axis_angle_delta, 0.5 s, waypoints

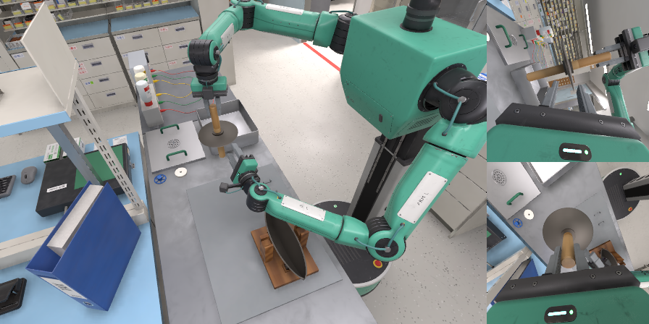R 614 -199 397, -1 1 -100, -93 37 1, 25. L 590 -96 286, 7 -99 10, -40 6 92, 38. Base. Camera 751 574 942, -20 -67 -72, -94 34 -6

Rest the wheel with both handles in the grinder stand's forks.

right position: -0.1 0.0 0.4; gripper: 0.0
left position: -0.1 -1.7 1.5; rotation: 0.19 0.96 -0.20 19.4; gripper: 3.0
base: 0.0 0.0 0.0
